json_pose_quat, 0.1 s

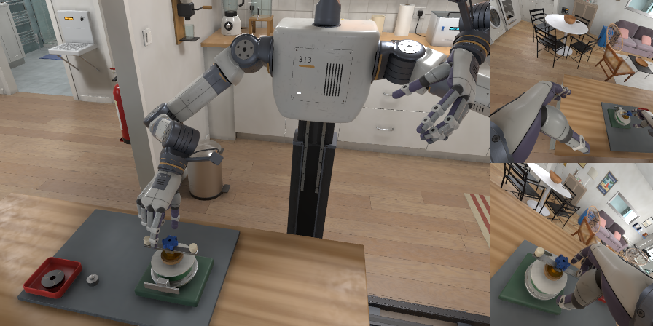R 600 -303 133, 22 -2 -98, 97 -12 22, 49, tips 15 3 124, 15 91 126, 7 43 74, -10 40 66, -21 39 60. L 478 176 425, 10 -73 -67, -94 -30 18, 96, tips 15 12 123, 21 -106 124, 4 -106 125, -13 -107 122, -28 -104 102. Base. Camera 1140 15 702, -82 -20 -54, -22 97 -1
{"right": {"position": [0.600, -0.303, 0.133], "rotation": [0.079, 0.744, 0.659, 0.077], "gripper": 0.049, "thumb": [0.015, 0.003, 0.124], "index": [0.015, 0.091, 0.126], "middle": [0.007, 0.043, 0.074], "ring": [-0.010, 0.040, 0.066], "little": [-0.021, 0.039, 0.060]}, "left": {"position": [0.478, 0.176, 0.425], "rotation": [0.300, 0.758, -0.511, 0.271], "gripper": 0.096, "thumb": [0.015, 0.012, 0.123], "index": [0.021, -0.106, 0.124], "middle": [0.004, -0.106, 0.125], "ring": [-0.013, -0.107, 0.122], "little": [-0.028, -0.104, 0.102]}, "base": [0.000, 0.000, 0.000]}

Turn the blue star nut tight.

{"right": {"position": [0.597, -0.306, 0.135], "rotation": [0.086, 0.704, 0.700, 0.085], "gripper": 0.048, "little": [-0.021, 0.039, 0.059]}}
